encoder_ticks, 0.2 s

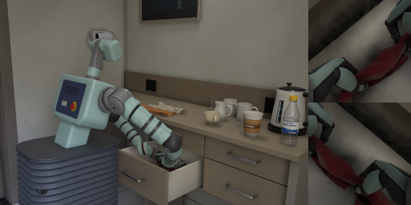R joints 45 53 -68 88 -17 -42 124, 575 -237 513, 34 15 -93, 94 0 34, 2, tips 10 27 105, 14 41 105, 2 42 106. L joints 77 2 -102 53 17 -68 144, 576 -104 512, 33 -16 -93, -94 0 -34, 3, tips 13 -26 105, 17 -41 105, 3 -41 106. Torso joints 103. Base. Camera -674 -1306 1259, 67 71 -20, 73 -69 2
2560,2654,1275,3047,1852,1572,3464,2,10,27,105,14,41,105,2,42,106,2925,2071,883,2653,2242,1278,3686,3,13,-26,105,17,-41,105,3,-41,106,103,0,0,2048

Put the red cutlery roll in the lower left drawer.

2557,2650,1277,3040,1844,1576,3467,0,14,47,99,17,30,100,4,35,102,2922,2066,881,2641,2238,1285,3686,0,15,-46,98,16,-29,100,4,-36,103,102,0,0,2048
